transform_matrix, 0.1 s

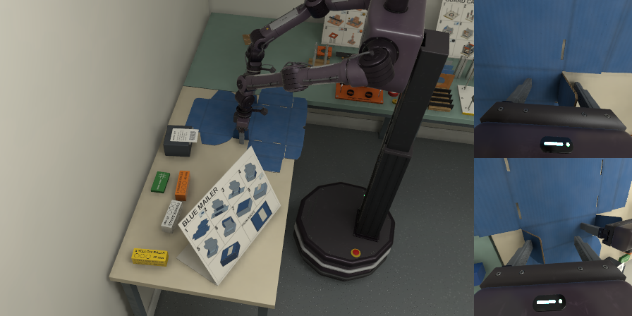R 566 -92 893, -5 41 -91, -11 90 42, 86. L 548 90 837, 0 5 -100, -12 99 5, 85. Base. Camera 140 1502 2382, 19 -62 -76, -95 -30 0
right matrix: -0.993 -0.110 -0.052 0.566 -0.121 0.902 0.415 -0.092 0.001 0.418 -0.909 0.893; gripper: 0.086
left matrix: -0.993 -0.115 -0.005 0.548 -0.115 0.992 0.053 0.090 -0.001 0.053 -0.999 0.837; gripper: 0.085
base: 0.000 0.000 0.000

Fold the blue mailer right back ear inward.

right matrix: -0.993 -0.109 -0.053 0.564 -0.121 0.900 0.419 -0.067 0.002 0.423 -0.906 0.873
left matrix: -0.993 -0.118 -0.006 0.546 -0.118 0.991 0.067 0.092 -0.002 0.068 -0.998 0.832; gripper: 0.086
